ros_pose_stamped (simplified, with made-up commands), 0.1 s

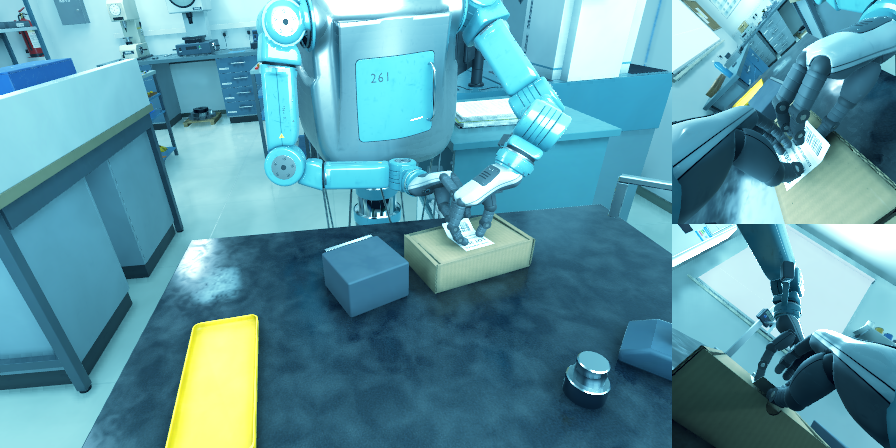R 428 -8 88, 85 0 -53, 53 0 85, 24, tips 14 25 125, 21 63 125, 4 64 126. L 476 -14 75, 0 0 -100, 5 100 0, 26, tips 19 -26 124, 21 -67 125, 4 -66 125. Base. Camera 1023 -439 477, -84 25 -48, 32 94 -8
right_pose: {position: {x: 0.4282, y: -0.0081, z: 0.0880}, orientation: {x: 0.620, y: 0.617, z: 0.342, w: 0.344}}
right_gripper: {position: 0.0238}
right_thumb: {thumb_x: 0.0144, thumb_y: 0.0250, thumb_z: 0.1245}
right_index: {index_x: 0.0214, index_y: 0.0633, index_z: 0.1255}
right_middle: {middle_x: 0.0036, middle_y: 0.0643, middle_z: 0.1257}
left_pose: {position: {x: 0.4756, y: -0.0141, z: 0.0749}, orientation: {x: 0.026, y: 1.000, z: -0.001, w: 0.002}}
left_gripper: {position: 0.0259}
left_thumb: {thumb_x: 0.0190, thumb_y: -0.0258, thumb_z: 0.1241}
left_index: {index_x: 0.0209, index_y: -0.0671, index_z: 0.1253}
left_middle: {middle_x: 0.0043, middle_y: -0.0663, middle_z: 0.1248}
base: {forward: 0.0000, left: 0.0000, turn_left: 0.000}

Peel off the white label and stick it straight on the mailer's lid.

right_pose: {position: {x: 0.4149, y: -0.0066, z: 0.0890}, orientation: {x: 0.620, y: 0.617, z: 0.342, w: 0.343}}
right_gripper: {position: 0.0183}
right_thumb: {thumb_x: 0.0154, thumb_y: 0.0302, thumb_z: 0.1241}
right_index: {index_x: 0.0213, index_y: 0.0636, index_z: 0.1255}
right_middle: {middle_x: 0.0037, middle_y: 0.0646, middle_z: 0.1258}
left_pose: {position: {x: 0.4751, y: -0.0121, z: 0.0700}, orientation: {x: 0.025, y: 1.000, z: -0.001, w: 0.002}}
left_gripper: {position: 0.0272}
left_thumb: {thumb_x: 0.0170, thumb_y: -0.0247, thumb_z: 0.1251}
left_index: {index_x: 0.0209, index_y: -0.0666, index_z: 0.1253}
left_middle: {middle_x: 0.0042, middle_y: -0.0669, middle_z: 0.1253}
